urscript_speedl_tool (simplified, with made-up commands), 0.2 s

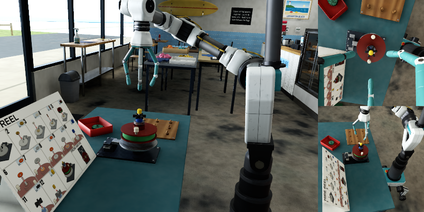R -63 238 1053, 0 100 0, 89 0 -46, 89, tips 0 -51 199, 44 25 200, -44 26 200. Base. Camera 540, 1 29 96, 100 -5 0

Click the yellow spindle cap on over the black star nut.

halt
